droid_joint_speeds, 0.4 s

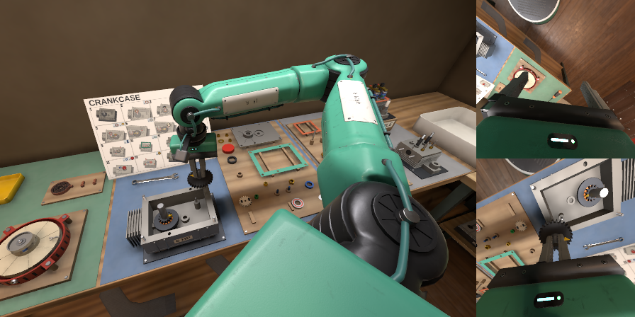R joints 103 65 -102 125 -86 87 -78, 461 -297 168, 0 0 -100, 67 74 0, 11. L joints 152 55 -124 108 126 -99 46, 465 316 428, 0 0 -100, 0 100 0, 110. Torso joints 628. Base. Head -49 42. Camera 109 -63 595, 49 -55 -68, -75 -66 0

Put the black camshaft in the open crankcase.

[-0.07, -0.28, 0.05, 0.02, -0.01, -0.03, -0.40, 1.00, 0.00, 0.00, 0.00, 0.00, 0.00, 0.00, 0.00, 0.00, 0.000, 0.000, 0.000, 0.000, 0.00, 0.00]
